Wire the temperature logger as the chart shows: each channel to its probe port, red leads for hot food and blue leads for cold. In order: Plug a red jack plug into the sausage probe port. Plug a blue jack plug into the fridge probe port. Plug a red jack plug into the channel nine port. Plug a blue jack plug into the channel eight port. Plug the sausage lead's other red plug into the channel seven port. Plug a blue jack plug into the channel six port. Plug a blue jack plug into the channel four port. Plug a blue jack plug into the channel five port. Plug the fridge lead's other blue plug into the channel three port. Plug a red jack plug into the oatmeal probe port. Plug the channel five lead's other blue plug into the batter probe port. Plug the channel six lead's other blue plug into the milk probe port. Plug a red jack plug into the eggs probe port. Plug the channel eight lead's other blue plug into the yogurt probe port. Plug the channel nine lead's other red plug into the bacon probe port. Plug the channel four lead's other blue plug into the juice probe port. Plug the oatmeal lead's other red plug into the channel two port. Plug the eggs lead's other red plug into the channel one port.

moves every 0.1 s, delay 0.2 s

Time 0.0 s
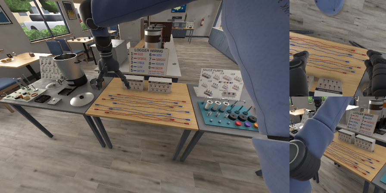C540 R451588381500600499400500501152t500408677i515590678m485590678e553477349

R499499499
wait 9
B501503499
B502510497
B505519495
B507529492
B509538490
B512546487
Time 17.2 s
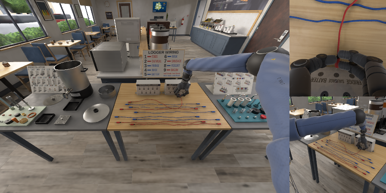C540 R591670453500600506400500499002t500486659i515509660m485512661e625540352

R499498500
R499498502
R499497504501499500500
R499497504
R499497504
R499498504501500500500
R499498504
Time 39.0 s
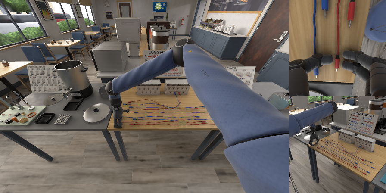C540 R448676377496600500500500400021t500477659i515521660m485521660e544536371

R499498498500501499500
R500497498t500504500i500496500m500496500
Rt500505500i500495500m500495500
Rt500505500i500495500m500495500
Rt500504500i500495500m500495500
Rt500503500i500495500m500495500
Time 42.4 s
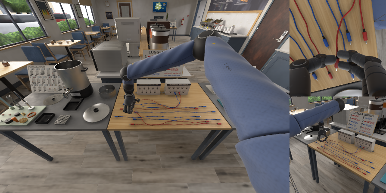C540 R471661399497600502456500410002t500485659i515507661m485512661e565528369

R548493540501535500500t500513492i500489493m500488493e532506496
R549495539501535500500
R551497538501535499500t500514491i500488493m500487493
R551499537500534499500
R550501537501530500500e520512497
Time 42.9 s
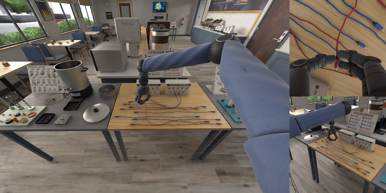C540 R498658421498600504409500458002t500485659i515507661m485512661e585531367

R549504537501524500500t500516490i500487492m500486492e517511497
R542508536501514500500e509512499
R533512535
R518515530501500499500t500517489i500486491m500485491
R506517525
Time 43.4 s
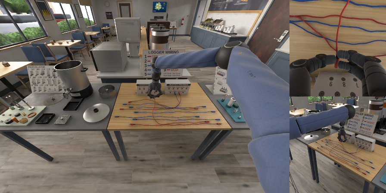C540 R523661441499600504400499500001t500485659i515507661m485511661e595537365

R499513517
R498508510
R498503504
hold
hold
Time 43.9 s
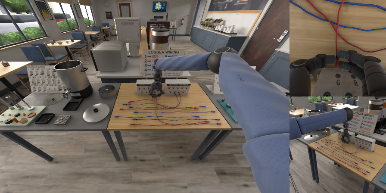C540 R527669452500600504400500500001t500485659i515507661m485511661e590544367

hold
hold
hold
R499498499
hold
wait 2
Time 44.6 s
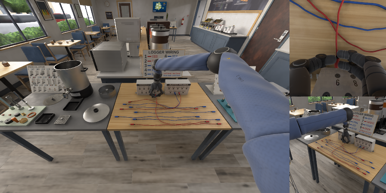C540 R527669452500600505400500499001t500485659i515507661m485511661e589544367

hold
R498498500
R498497502
R497497504
R497497504
R497497504
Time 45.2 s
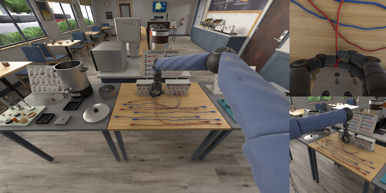C540 R526669453500600505400500499001t500485659i515507661m485511661e589544368

R498498504
R499498504
R499499503
R499499503
R500499503
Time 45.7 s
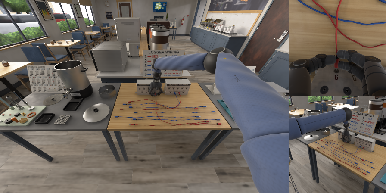C540 R526668456500600504400500499001t500485659i515507661m485511661e586544368

R500498503
R500498502
hold
hold
hold
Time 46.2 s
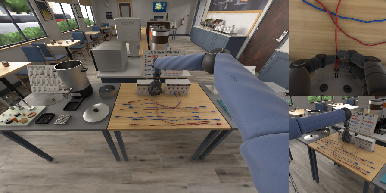C540 R525668457500600504400500499001t500485659i515507661m485512661e584545369

R500498503
R500498505
R499498505
R500498506
R500498507
R500498507
R500498502t500518488i500485490m500484490
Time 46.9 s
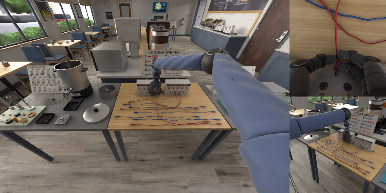C540 R525668459500600504400500499001t500485659i515507661m485512661e582546370

R500498500
R500498498
R500498497
R500498499
R500498501
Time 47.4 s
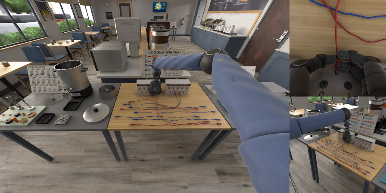C540 R525668460500600505400500499001t500485659i515507661m485512661e582546369

hold
hold
R500498500
hold
hold
R499498499
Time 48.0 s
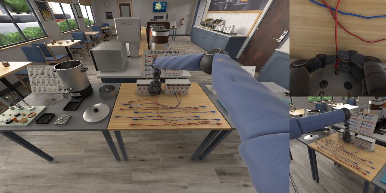C540 R525668460500600504400500499001t500485659i515507661m485512661e582546369

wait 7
Rm500484491
Rt500514491i500489493m500488493
Rt500504496i500501496m500497496
Rt500496500i500510499m500506499
Rt500494500i500512499m500507499
Rt500493500i500511500m500508500
Rt500496499i500505500m500504500
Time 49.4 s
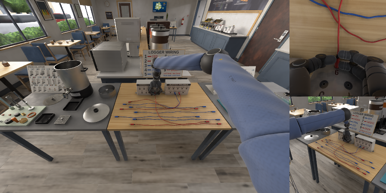C540 R525668460500600505400500499006t500484659i515512659m485514660e582546369

R499499498t500499499
R499498498t500499500i500501500m500501500
R499490495i500502500m500502500
R499479490500499500500
R494473475500494500500t500499500
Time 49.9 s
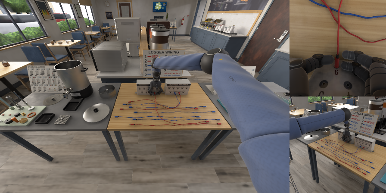C540 R525668459500600505400500499019t500478658i515520660m485520660e582546369

R487473461500488500500t500497500i500502500m500502500
R478481456499479499500t500495500i500505500m500505500e510480495
R471490460499469499500e499484498
R465497463499463499500m500503500e492487500
R465499464499462500500e489488501
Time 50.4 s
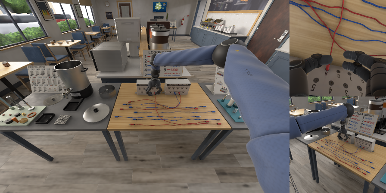C540 R518657443500600505403501475027t500475658i515524660m485524660e591535366

R465499464499463500500
R466498464499463500500
R465498464499463500500
R465498464499463499500
R466501464499464499500e476489502
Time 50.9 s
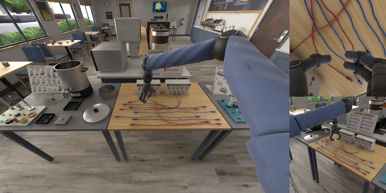C540 R501657424497600503443501418030t500473658i515526660m485526660e587527366

R467507464499465500500e475491502
R472516471499474500500e479504504
R480523479499487500500e484515506
R487524486499495500500
R491518491
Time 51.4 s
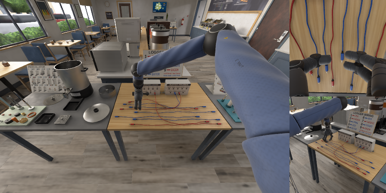C540 R485662407497600500497500400030t500473658i515526660m485526660e575522367

R495509495
hold
hold
R499499499
hold
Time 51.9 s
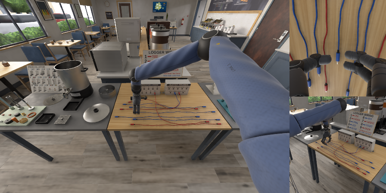C540 R481669404497600500500500400030t500473658i515526660m485526660e571528369

hold
R500504498
R501509497t500504500i500496500m500496500
R501512498501500501500t500503500i500499500m500499500
R501511499t500507498i500496499m500496499
R501509499t500500499i500499500m500499500
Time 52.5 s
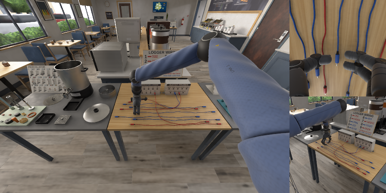C540 R482672403497600500500500400027t500475658i515524660m485524660e571529369

R500507499t500503499i500496499m500496499
R499504499t500499502i500498501m500499501
R499502499t500501500i500498500m500498500
Rt500501501i500498501m500498501
Rt500504500i500495500m500495500
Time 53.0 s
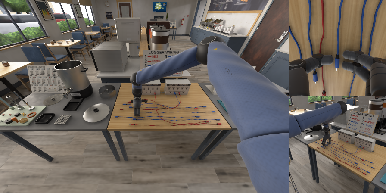C540 R482676403496600500500500400020t500478658i515521660m485521660e572533370

Rm500495500
Rt500504500i500495500m500495500
Rt500503500i500495500m500495500
Rt500503500i500495500m500495500
Rt500503500i500495500m500495500
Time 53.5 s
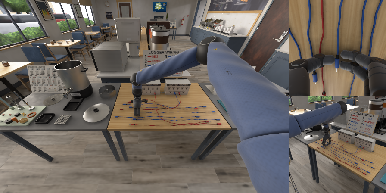C540 R482676403496600500500500400010t500482658i515516660m485515660e572533370

Rt500504500i500495500m500495500
Rt500499500i500495500m500500499
Ri500495500m500501500
Ri500494499
R499499499i500494500
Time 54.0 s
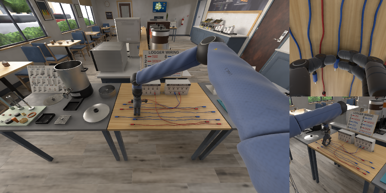C540 R482676404496600500500500400004t500484659i515509661m485511660e572533370

Rt500505498i500498498m500497498
hold
Ri500499498
Ri500497498m500496498
Rt500505498
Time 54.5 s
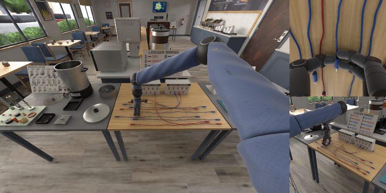C540 R482676403496600500500500400002t500484659i515507660m485512660e572533370

Ri500496498m500495498
Rt500506497
Ri500495497
Rt500506497m500494498
R500499499t500507496m500494497
hold
Rt500508496i500493497m500493497
hold
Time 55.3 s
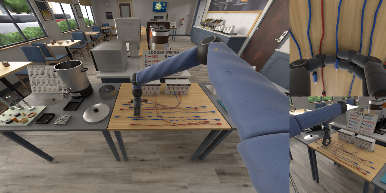C540 R482676403496600500500500400002t500485659i515507660m485512660e572533370

Rt500509495i500493496m500492496
hold
R499497499t500510494i500492495m500491495
R499489499
R501480502500503500500
R508473512500510500500t500512493i500491494m500490495e506488497
R514473522500519500500e510491497
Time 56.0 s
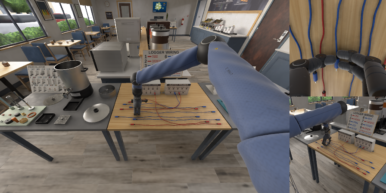C540 R482675403496600501500500400002t500485659i515507661m485512660e572532369

R517478527500527500500e513500498
R518484527500532500500t500513492i500489494m500488494e513506499
R518486528500534501500e513507499
R518487528500534501500
R520490527501533500500t500515491i500488493m500487493
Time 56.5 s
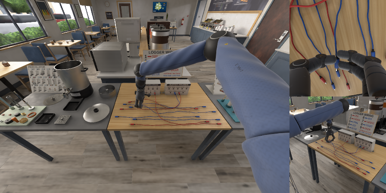C540 R490663415497600502461500408001t500485659i515507661m485512661e579528368

R521491527501533500500
R522493526501533500500e507509500
R524496526500534500500t500516490i500487492m500486492
R525500524500534500500
R524504525501531500500t500517489i500486491m500485491
